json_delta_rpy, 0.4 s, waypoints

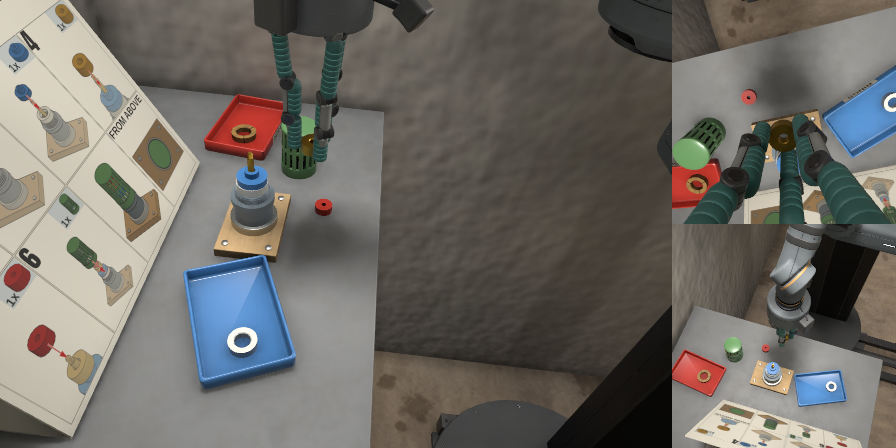R 484 -110 161, 0 0 -100, -49 87 0, 25. Base. Camera 438 352 485, 2 -71 -70, -99 -9 7

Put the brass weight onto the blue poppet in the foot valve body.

{"arm": {"position": {"x": 71.0, "y": -7.4, "z": -3.4}, "rotation": {"roll": 0.0, "pitch": 0.1, "yaw": 0.0}, "grip": 0.13}, "base": {"forward": -0.1, "left": 0.1, "turn_left": 0.0}}
